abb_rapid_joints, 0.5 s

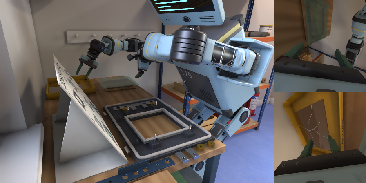R joints 122 60 -86 91 -107 65 -58, 664 -382 82, 54 4 -84, -84 -3 -54, 50. L joints 137 13 -96 116 83 -30 100, 370 -173 152, -1 -80 -60, -22 -58 78, 104. Torso joints 307. Base. Camera 751 737 372, -36 -86 -35, -92 38 1
T_ROB_R: MoveAbsJ [122.4,59.6,-85.7,91.1,-106.6,64.5,-57.7], vmax, fine, tool0;
T_ROB_R: g_MoveTo 49.6;
T_ROB_L: MoveAbsJ [137.0,13.0,-95.9,115.9,83.1,-30.4,99.5], vmax, fine, tool0;
T_ROB_L: g_MoveTo 104.2;
Set_torso [307.1];
Set_base [0.0,0.0,0.0];

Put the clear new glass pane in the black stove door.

T_ROB_R: MoveAbsJ [121.5,59.7,-85.6,91.3,-107.1,64.1,-57.5], vmax, fine, tool0;
T_ROB_L: MoveAbsJ [128.2,8.4,-95.6,106.2,76.6,-23.4,107.7], vmax, fine, tool0;
T_ROB_L: g_MoveTo 108.2;
Set_torso [310.1];
Set_base [0.0,0.2,0.0];
